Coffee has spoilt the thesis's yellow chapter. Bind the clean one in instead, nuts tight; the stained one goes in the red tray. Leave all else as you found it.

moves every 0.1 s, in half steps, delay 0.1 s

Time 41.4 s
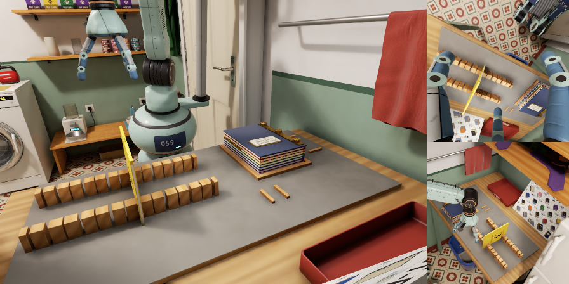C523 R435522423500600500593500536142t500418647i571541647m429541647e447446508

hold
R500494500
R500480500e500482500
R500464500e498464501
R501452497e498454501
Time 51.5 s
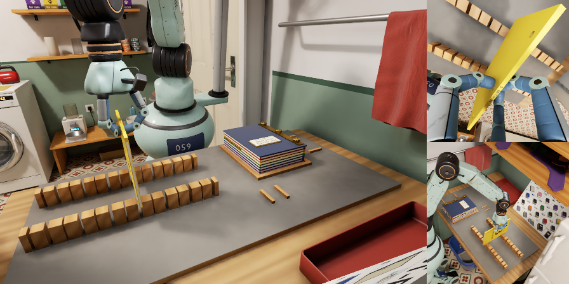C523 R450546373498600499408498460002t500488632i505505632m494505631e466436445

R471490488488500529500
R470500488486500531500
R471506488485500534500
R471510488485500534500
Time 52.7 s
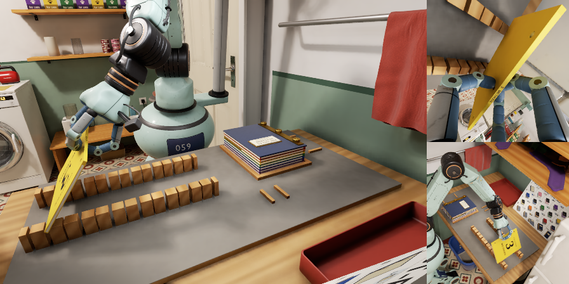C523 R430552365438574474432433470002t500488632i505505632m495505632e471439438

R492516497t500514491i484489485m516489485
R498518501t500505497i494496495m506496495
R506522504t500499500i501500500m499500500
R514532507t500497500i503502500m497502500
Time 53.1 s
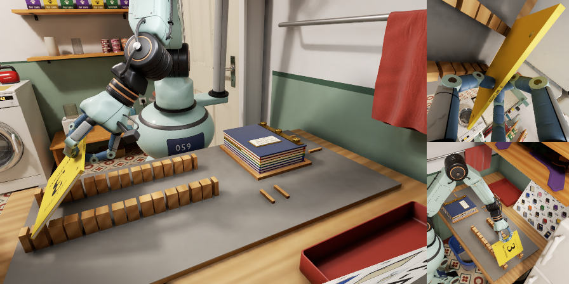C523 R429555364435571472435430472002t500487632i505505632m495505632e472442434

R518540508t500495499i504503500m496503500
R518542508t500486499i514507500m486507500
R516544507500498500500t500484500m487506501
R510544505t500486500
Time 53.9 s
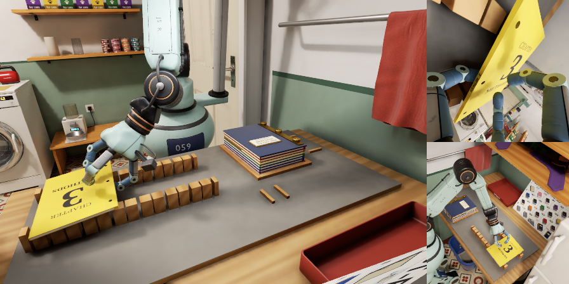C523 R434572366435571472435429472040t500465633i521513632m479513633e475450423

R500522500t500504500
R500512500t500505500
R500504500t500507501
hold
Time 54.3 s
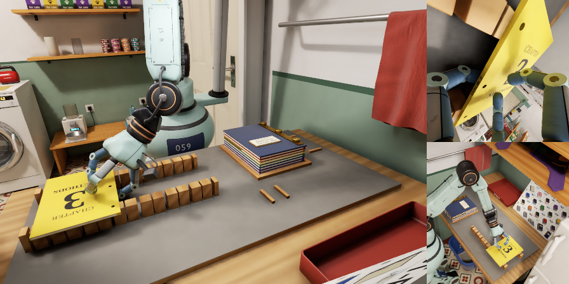C523 R434577366435571472435429472038t500469632i521513632m478513633e475453420

hold
R511502506
R526504511
R537500518
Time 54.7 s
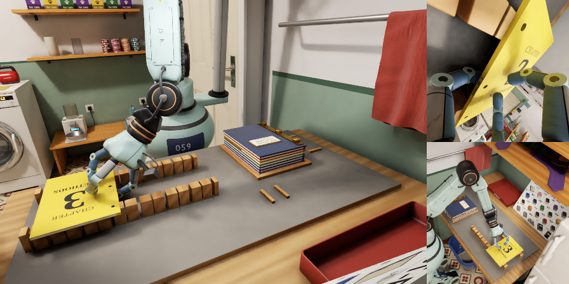C523 R435577367435571472435429471034t500474633i521513632m478513633e476453420

R542492520
R537464518
R534438517
R546438525503506490500t500503498i495497497m506497497
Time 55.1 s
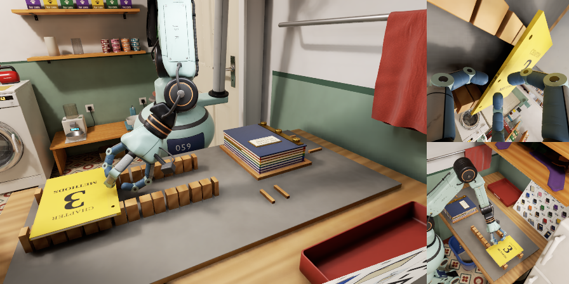C523 R443574370435571472435429471034t500475633i521513632m478513633e480450424

R560452532503512481500t500502500i499499500m502499500
R571468539506516476500t500505497i493496496m507496496
R580482544506518472500t500499500i501500501m499500501
R580488544505518470500t500500501m498501501
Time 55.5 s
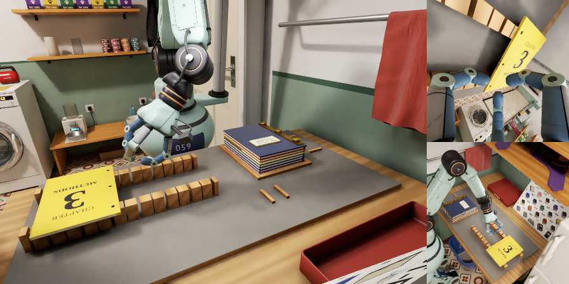C523 R456563377442578477426438475028t500477632i519511631m482511631e481441437

R580488546506518467500i503502503
R581490548506518467500
R581490548507518469500
R581490548507520469500
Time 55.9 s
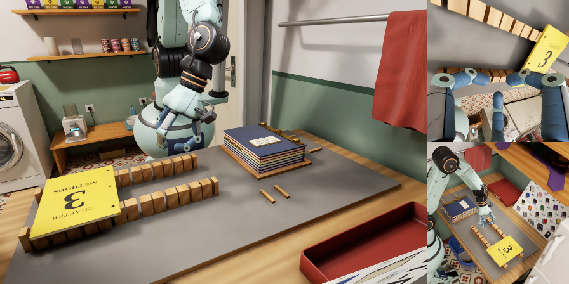C523 R474561387458590486411456484030t500477633i520512633m480511632e481436446

R581490548506520467500
R580490546506518467500
R580492546507518469500
R581494548507518469500
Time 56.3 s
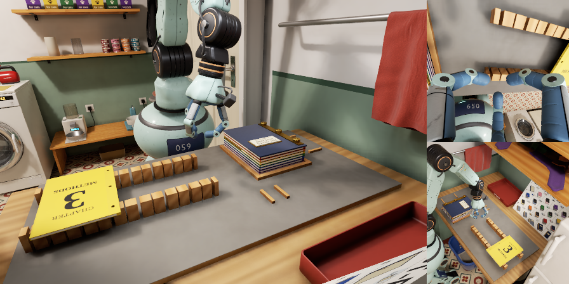C523 R492559397478597494403478495030t500477633i520512633m480512632e480433454

R581498548507518469500
R584500549506516476500
R586504550503512486500
R589508551502508493500
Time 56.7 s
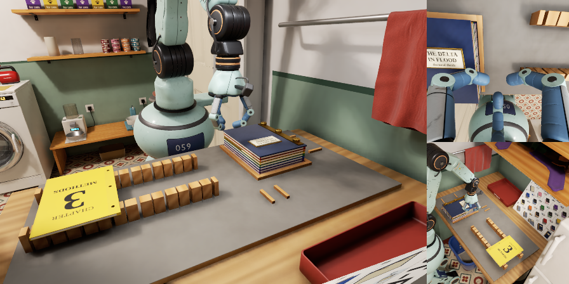C523 R510558408497600499400497507030t500477633i520512633m480512632e479432458

R591510552503506497500
R591514552501506497500
R589516551501506497500
R586516550502506499500
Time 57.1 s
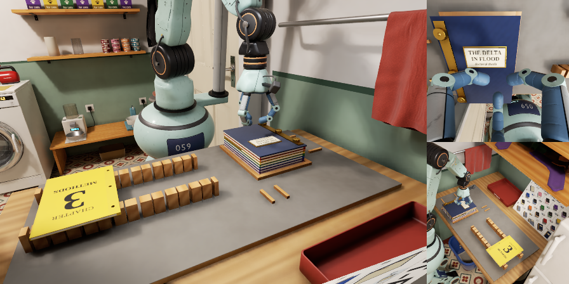C523 R530560419499600499401499512030t500477633i520512633m480512632e485433457

R581514548502506499500
R564512537
R544508525501504497500
R520504513
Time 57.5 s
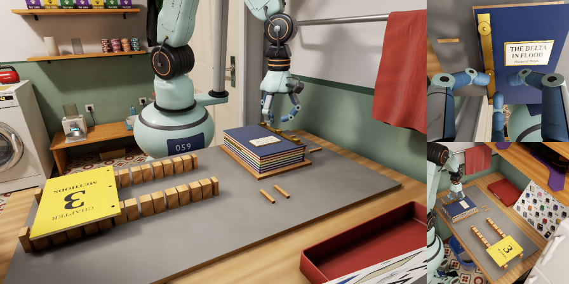C523 R547563428499600500401499516030t500477633i520512633m480512632e495436456

hold
hold
hold
R501516497
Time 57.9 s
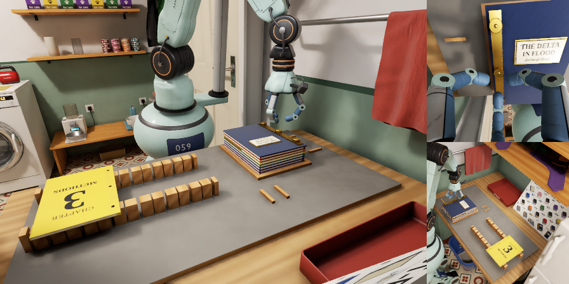C523 R549563430500600500401500517030t500477633i520512633m480512632e496437456

R499532496
R499536496
R499530496
R497518499
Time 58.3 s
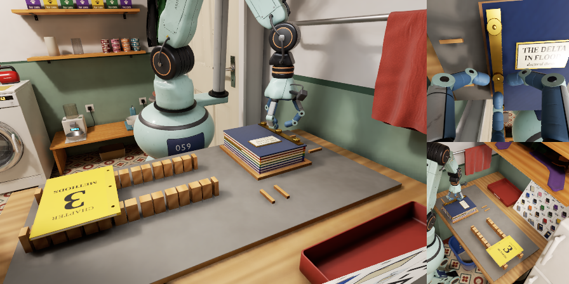C523 R549568429500600500401500517030t500477633i520512633m480512632e499439454

R500506500
hold
hold
R500502500
R500506500
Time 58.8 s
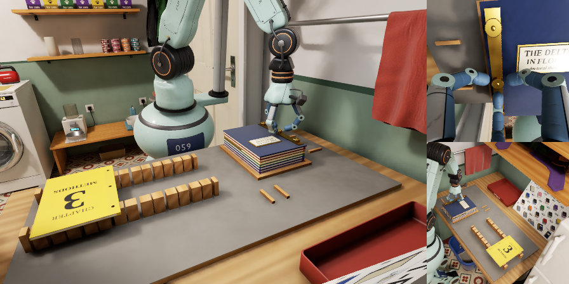C523 R549571429500600500401500517030t500477633i520512633m480512632e501440453

R500508500
R500508500
R500508500
R500510500
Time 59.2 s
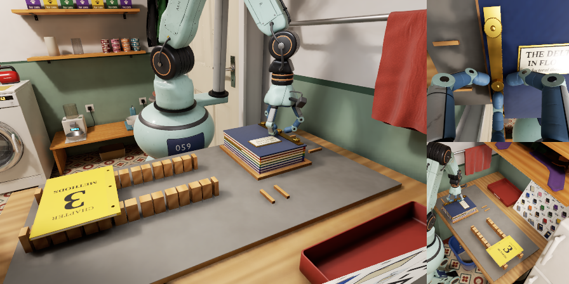C523 R549572429500600500401500517030t500477633i520512633m480512632e502440453

R501510502
R500498500
hold
Rm499500502
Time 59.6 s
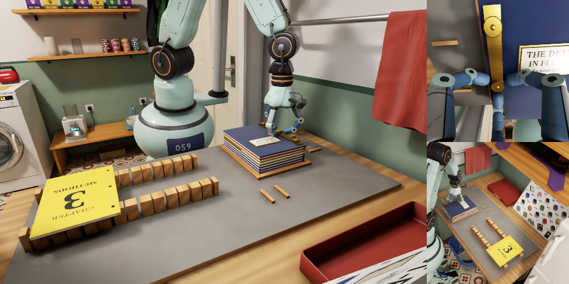C523 R549573429500600500401500517030t500477633i520512633m480512632e502441452

Rm500500501
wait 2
R501500502
Rt500505500i496497500m504497500
hold
Rt500505500i495497500m504497500
Rt500504500i495497500m504498500
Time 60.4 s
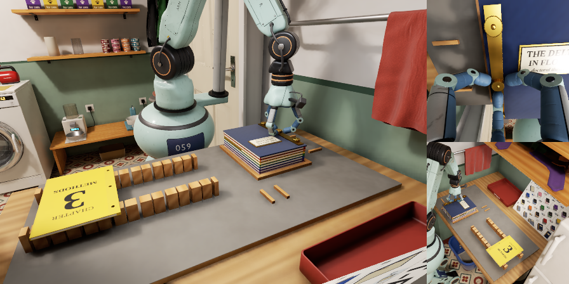C523 R549573429500600500401500517024t500481633i517510633m483510633e502441453

Rt500504500i495497500m504498500
Rt500504500i499500500m501500500
Rt500505496i491494493m509495494
Rt500511491i482489484m517490486
Rt500516486i476485476m523487478
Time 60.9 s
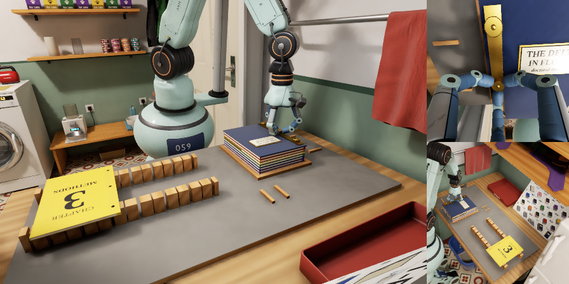C523 R549573429500600500401500517017t500485633i514509634m485508633e502441453

Rt500515488i477486478m522488481
hold
hold
R500500500500472500500
R500500500500424500500
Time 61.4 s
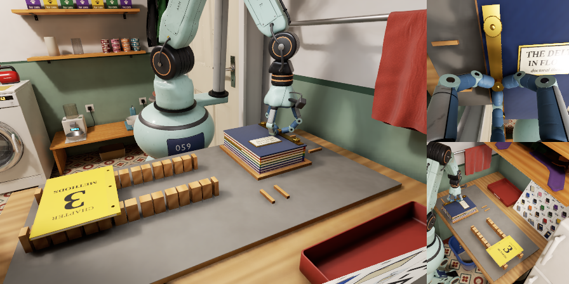C523 R549573429500600500402500517015t500485632i513509633m486507632e502441453

R501500502500392500500
R500500500499382498500t500514489i484482481m522493483
R500498500499380498500i486479481m523494482
R501498497500382500500t500516488i487476480m524496482
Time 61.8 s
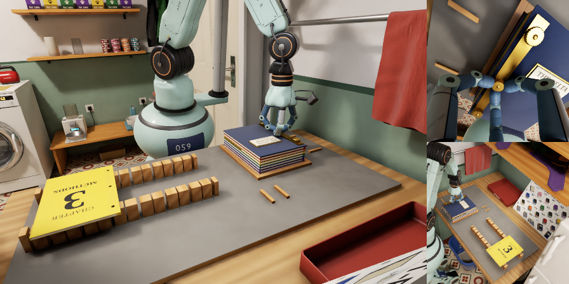C523 R549573430500600500413500450015t500485632i507515631m485502631e502441453

R501498497500380500500t500517487i490474481m524499483
R500496496500380500500i493472482m524501484
R497496497498380501500i498471482m526505485
R496500500500528500500i497478484m524501484
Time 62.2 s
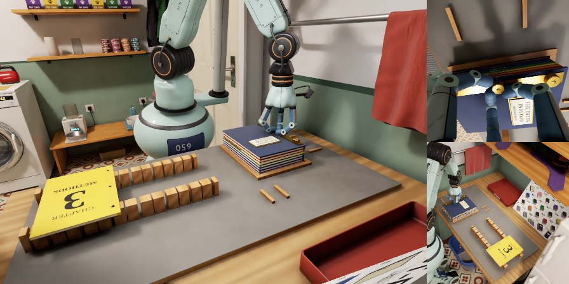C523 R550573430501600501482501402019t500484632i495517629m483495629e502441452

Rt500522486i498477489m525503487
Rt500521485i495476489m519504493
Ri498479494m516504495
Rm505503502
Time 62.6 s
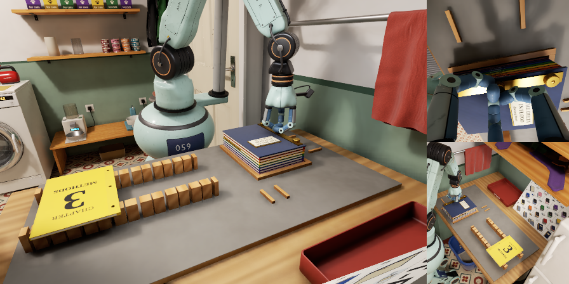C523 R550573430502600501470501405011t500486633i490514622m503492617e502441452

hold
R500500500500500500500
Ri500480492
R497500499
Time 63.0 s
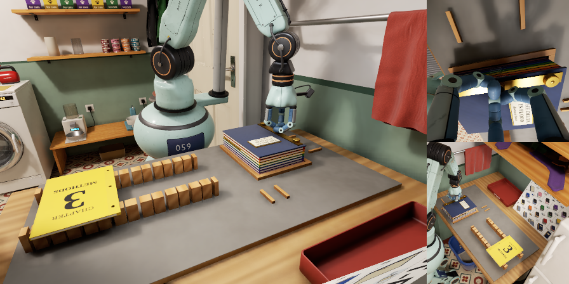C523 R550573430502600501470502405012t500487633i488514623m506491618e502441452

hold
R500500500500500500500
hold
hold
